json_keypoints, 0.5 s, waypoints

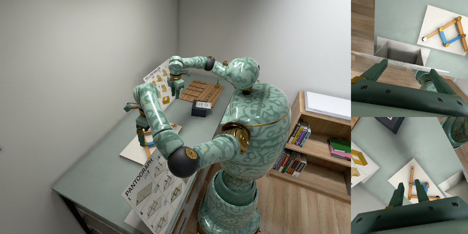R 499 -89 275, 1 1 -100, -89 46 0, 29. L 417 343 345, 0 0 -100, 0 -100 0, 110. Base. Camera 62 849 937, 33 -71 -63, -90 -43 1
{"right": {"points": [498.5, -89.7, 394.7, 521.0, -100.1, 274.7, 477.3, -77.3, 274.6]}, "left": {"points": [416.6, 342.7, 464.7, 417.1, 277.7, 344.7, 417.0, 407.7, 344.7]}, "base": [0.0, 0.0, 0.000]}

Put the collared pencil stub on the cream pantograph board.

{"right": {"points": [500.3, -214.3, 437.0, 518.7, -231.5, 317.1, 482.5, -198.0, 316.9]}, "left": {"points": [416.6, 342.8, 464.7, 417.1, 277.9, 344.6, 417.1, 407.9, 344.7]}, "base": [0.0, 0.1, 0.000]}
